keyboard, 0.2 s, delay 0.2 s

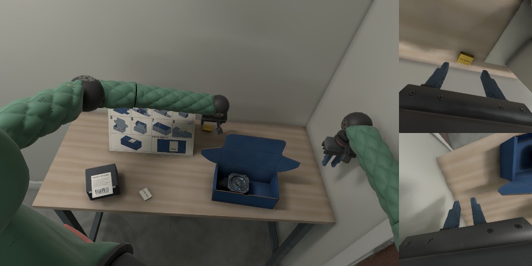R 550 811 597, 0 100 0, -99 0 12, 24. L 116 934 897, -6 91 40, -100 -6 0, 71. Base. Camera 1882, 5 75 66, 100 -7 0

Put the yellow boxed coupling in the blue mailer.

L> f1
